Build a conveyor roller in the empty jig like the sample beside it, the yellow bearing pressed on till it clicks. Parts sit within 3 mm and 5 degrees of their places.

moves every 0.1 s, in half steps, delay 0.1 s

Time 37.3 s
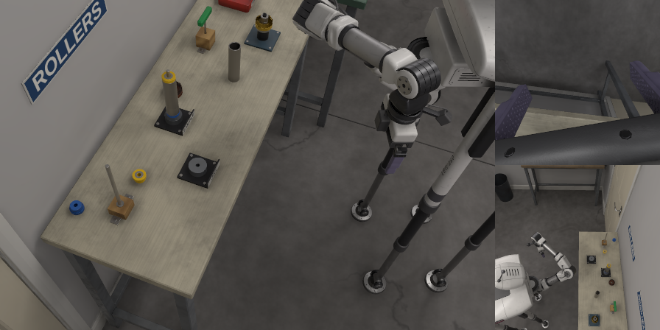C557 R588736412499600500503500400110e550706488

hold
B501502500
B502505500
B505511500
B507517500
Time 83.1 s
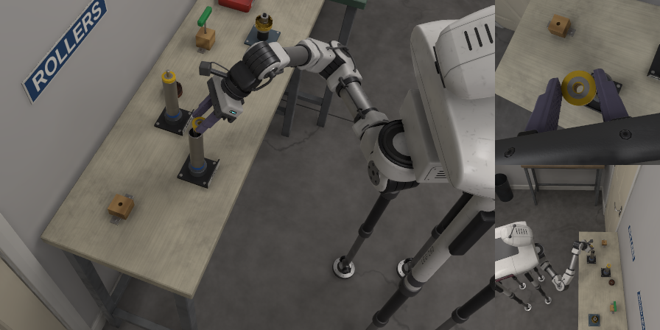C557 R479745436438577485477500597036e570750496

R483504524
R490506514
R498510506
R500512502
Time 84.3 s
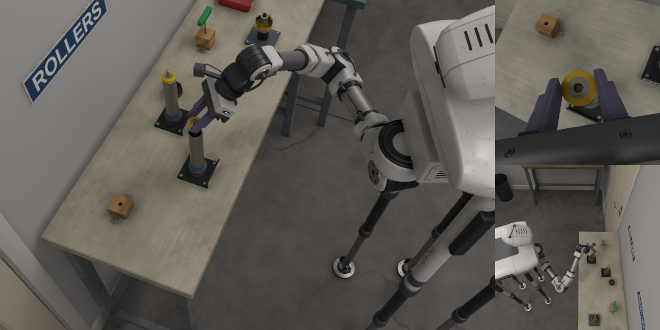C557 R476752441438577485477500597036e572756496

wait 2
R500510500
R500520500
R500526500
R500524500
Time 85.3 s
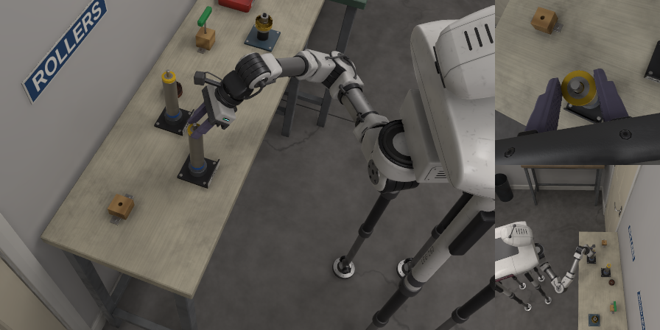C557 R476759441438577485477500597036e573761496

R500504500500500500500
hold
R500504500500500500510
hold
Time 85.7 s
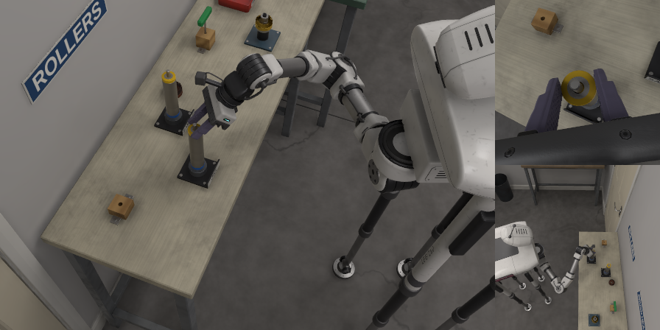C557 R476759441437576485477500597036e574761496

hold
hold
hold
hold
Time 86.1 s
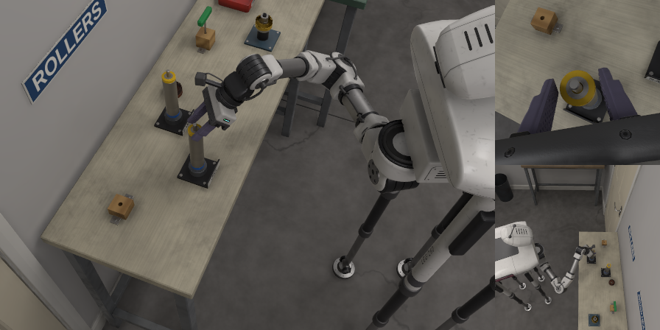C557 R476759441437576485477500597046e574761496

R500496500
R498486500
R498476500
R498480500
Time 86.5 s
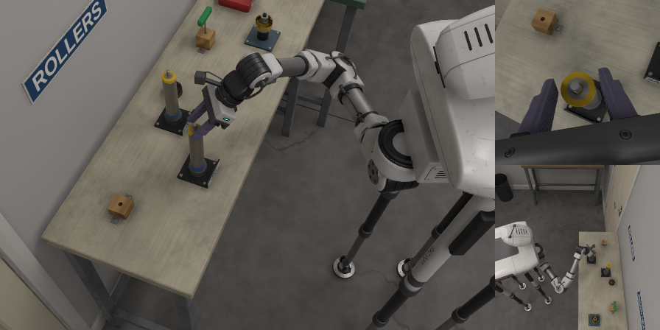C557 R476757441437576485477500597046e574761496

hold
R500500500
R500500500500500500473
hold
R500500500
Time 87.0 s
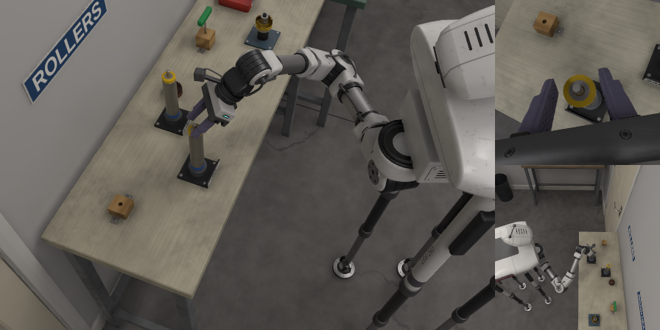C557 R476756441437576485477500597046e573759496

hold
hold
hold
R500502500
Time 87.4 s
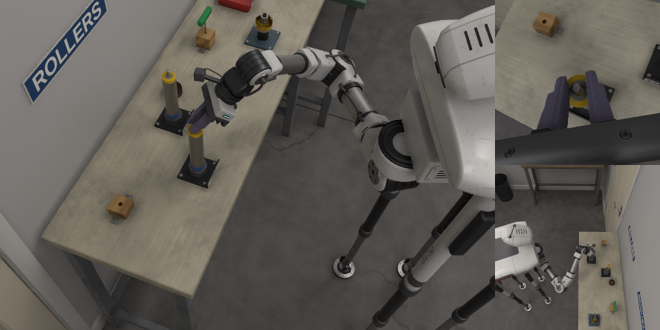C557 R476756441437576485477500597019e573759496

R500508500500500498500
R500516500
R498520500500500496500
R498526500500500494500
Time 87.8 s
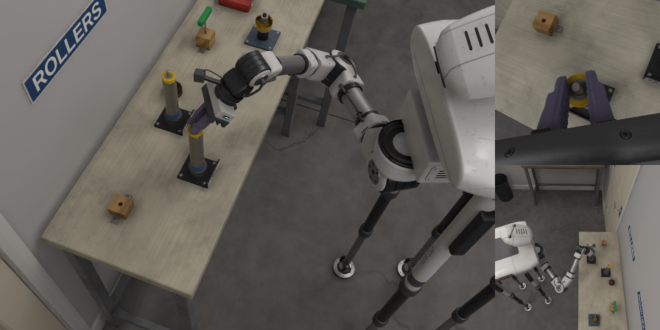C557 R476757441437577485477500597019e573759496

R496532498502500492500
R496538498502500490500
R494538498
R494540498500498490500
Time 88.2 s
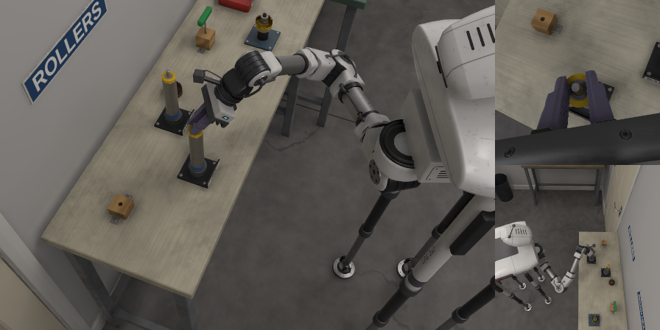C557 R476757441438577486477500597019e573759496

hold
hold
R496530498500500494500
R498520500500500498500
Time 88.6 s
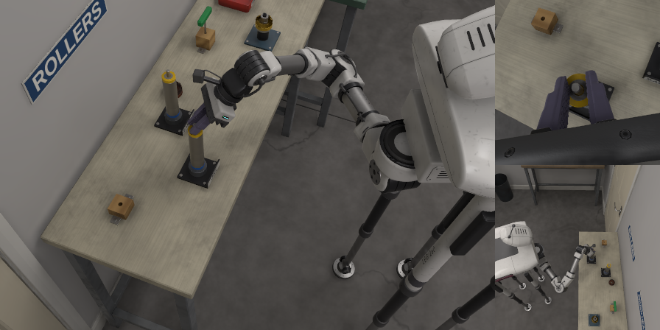C557 R476757441438577486477500597019e572759496

R498506500498500500500
R500496500498500500527
R500494498
hold
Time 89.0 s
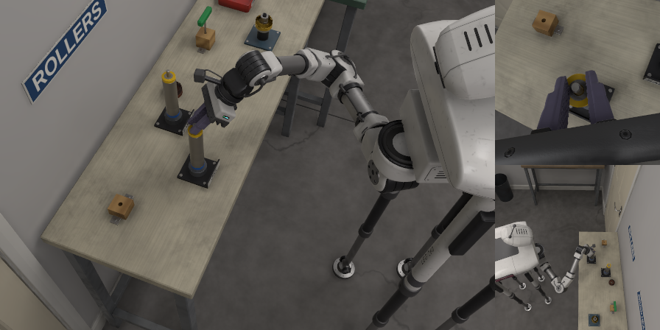C557 R476757441437576485477500597019e573759496

R500498500
hold
hold
R500502500
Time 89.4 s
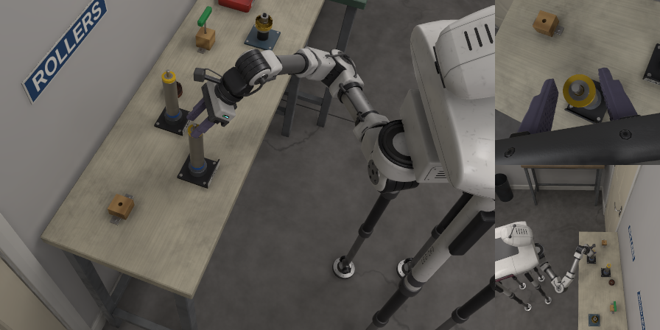C557 R476756441438577485477500597046e573759496

R502512500
R502520500500500500460
R502516500500500500460
R500506500500500500460
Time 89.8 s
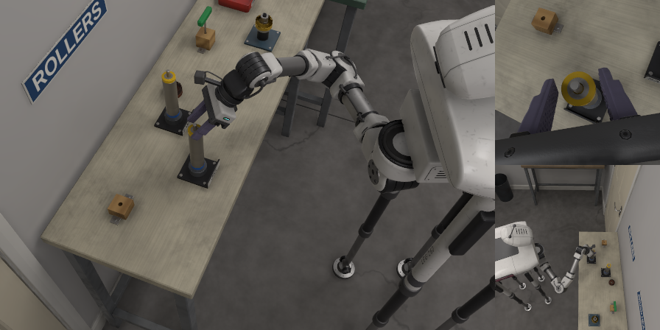C557 R476759441438577485477500597046e574761496

hold
R500500500500500500460
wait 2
R500496500
R500492500
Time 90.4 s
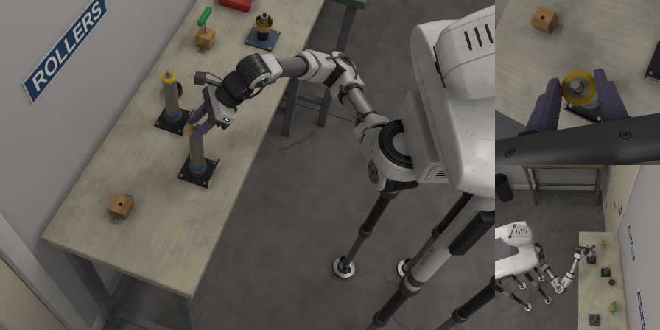C557 R476759441438577485477500597036e574761497

R500488500
R500484500
R500486500
hold
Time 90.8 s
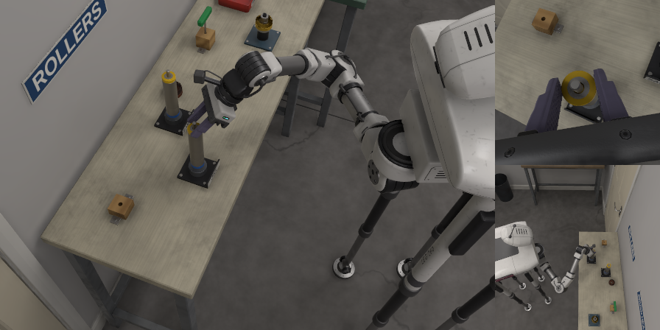C557 R476757441438577485477500597036e573759496

R502494500
hold
hold
R502504500
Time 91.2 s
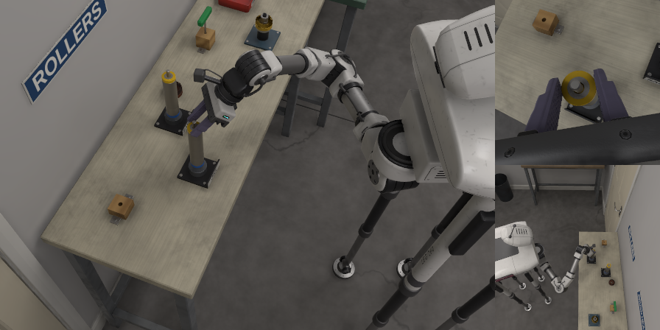C557 R476756441438577485477500597036e573759496

R502510500
R502512500
R500508500
hold
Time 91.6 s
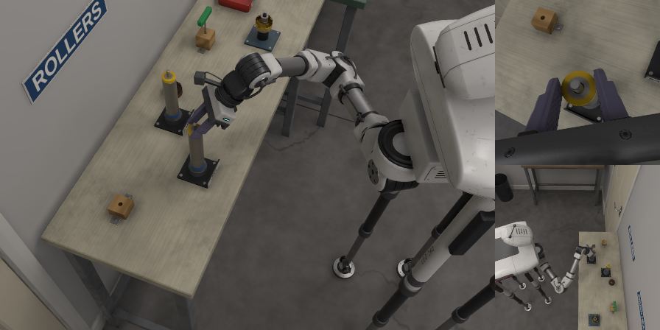C557 R476759441438577485477500597036e574760496

hold
R500504500500500500516
hold
hold
hold
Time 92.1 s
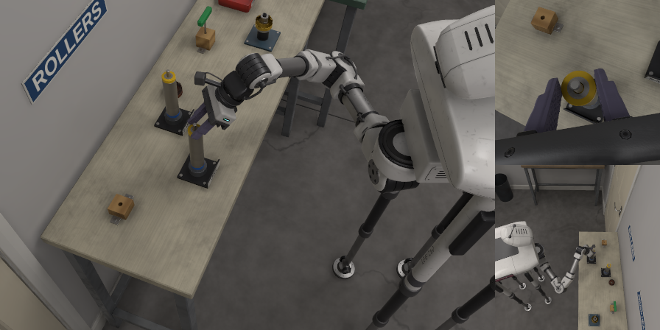C557 R476759441438577485477500597044e574761497

hold
hold
R508492502500500500540
R520480506500500500540e510496504
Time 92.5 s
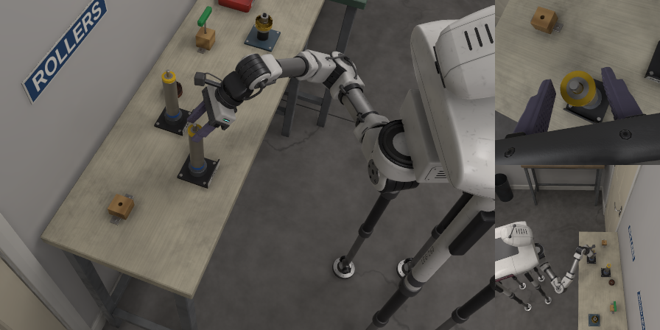C557 R476759441438577485477500597059e574761496

R536464509500500500540e520490508
R550456511500500500529e526484507
R564452514
R576452518
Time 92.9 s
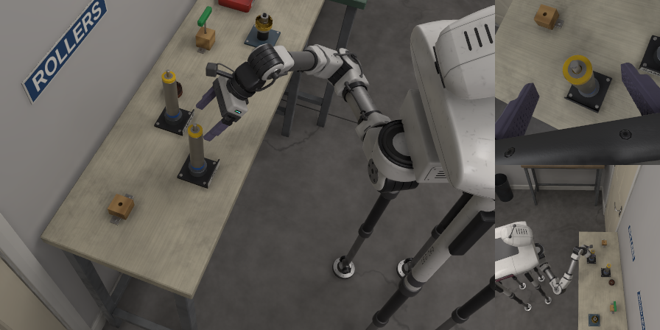C557 R487750443437577485477500597106e580758498

R582452520
R582454520
R570460516
R550470513
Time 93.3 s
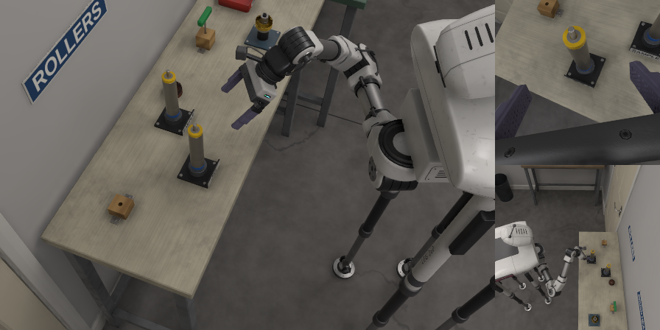C557 R501742447437576485477500597109e589756500

R530482507
hold
hold
hold
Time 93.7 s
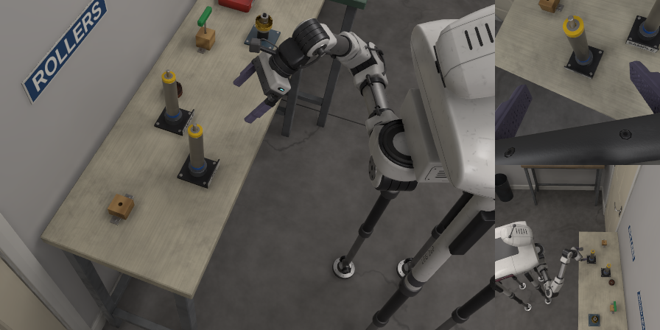C557 R507739448438577485477500597109e593754500

hold
hold
hold
hold
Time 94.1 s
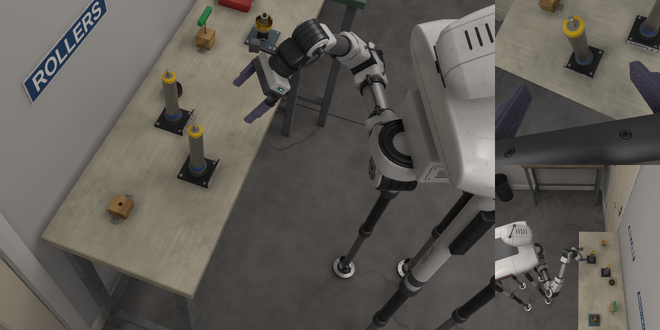C557 R507739448438577485477500597109e593754500

hold
hold
hold
hold
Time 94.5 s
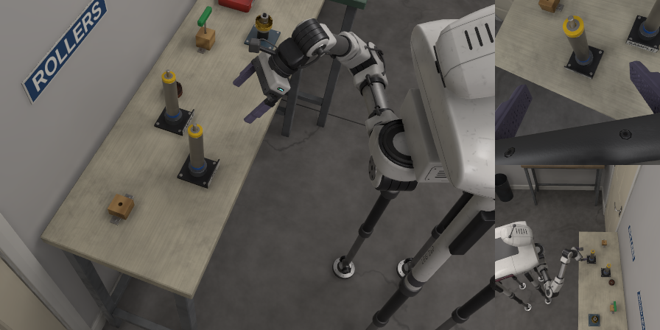C557 R507739448438577485477500597109e593754500

done
